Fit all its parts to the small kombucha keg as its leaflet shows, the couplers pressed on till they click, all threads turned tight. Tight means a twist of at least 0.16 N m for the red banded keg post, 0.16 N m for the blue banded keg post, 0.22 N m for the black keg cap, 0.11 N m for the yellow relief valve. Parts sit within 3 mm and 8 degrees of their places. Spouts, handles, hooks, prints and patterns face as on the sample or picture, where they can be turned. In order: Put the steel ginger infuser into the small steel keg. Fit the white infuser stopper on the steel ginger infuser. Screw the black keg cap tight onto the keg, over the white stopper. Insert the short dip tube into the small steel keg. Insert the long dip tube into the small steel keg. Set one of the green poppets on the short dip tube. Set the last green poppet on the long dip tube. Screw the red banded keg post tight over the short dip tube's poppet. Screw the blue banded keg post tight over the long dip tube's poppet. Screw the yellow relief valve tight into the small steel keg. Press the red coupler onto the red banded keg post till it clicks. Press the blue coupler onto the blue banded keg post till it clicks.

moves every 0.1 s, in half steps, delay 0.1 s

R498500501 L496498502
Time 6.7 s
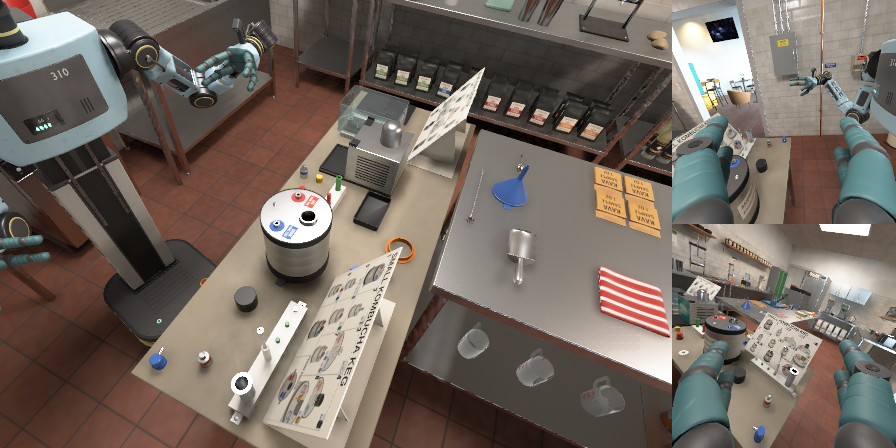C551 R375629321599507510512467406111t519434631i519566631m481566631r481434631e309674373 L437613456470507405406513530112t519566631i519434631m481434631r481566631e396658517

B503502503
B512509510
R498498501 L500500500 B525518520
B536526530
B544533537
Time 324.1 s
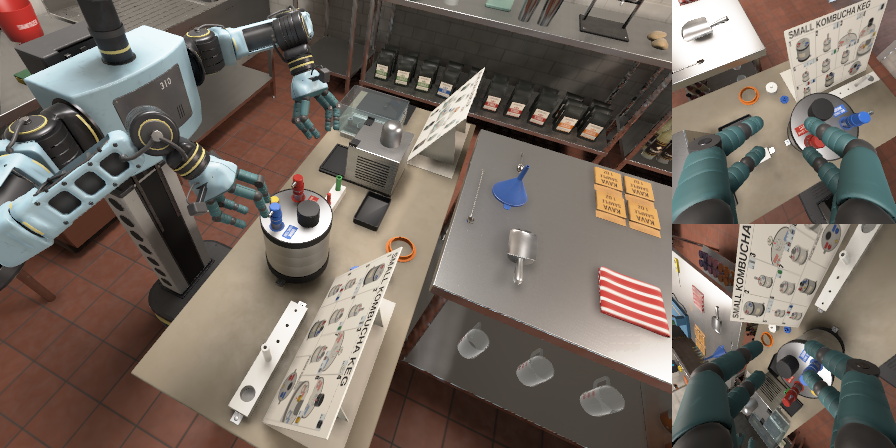C551 R467626359558582502419558498042t519471631i519529631m481529631r481471631e377608315 L499626426535582454421500438042t518529631i519471631m481471631r481529631e474606523

hold
hold
hold
hold
hold
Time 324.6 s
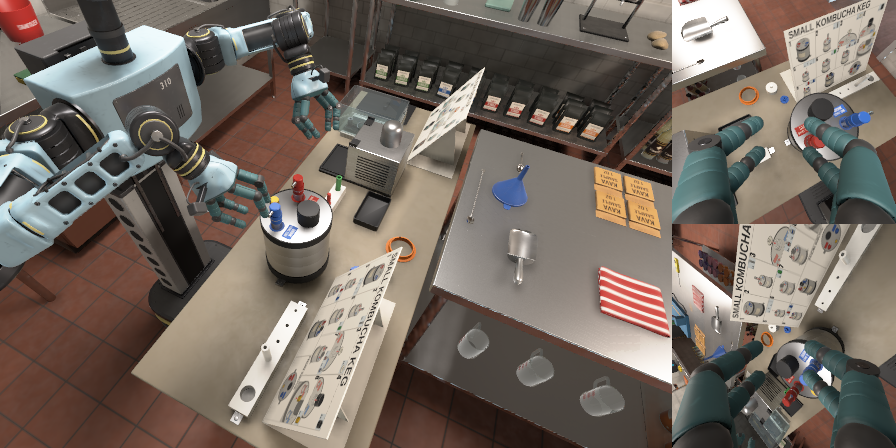C551 R467626359558582502418558498042t519471631i519529631m481529631r481471631e377608315 L499626426535582454421500438042t518529631i519471631m481471631r481529631e474606523

done
